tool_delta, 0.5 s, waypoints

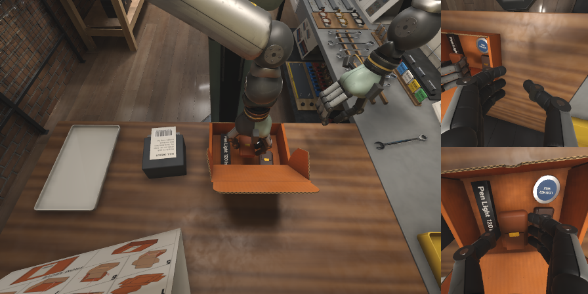R 90 525 324, -1 100 0, 100 1 -1, 43, tips 0 -31 145, 23 29 146, 0 29 147, -23 29 147. L 315 437 366, -25 96 -14, 97 24 -3, 29, tips 0 24 145, 23 -23 146, 0 -23 146, -23 -23 147. Base. Camera 612, 1 86 52, 100 -2 0

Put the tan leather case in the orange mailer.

R498498560500499500486t500513496i500493499m500493499r500493498 L500500500500500500501t500500500i500500500m500500500r500501500 B500500500
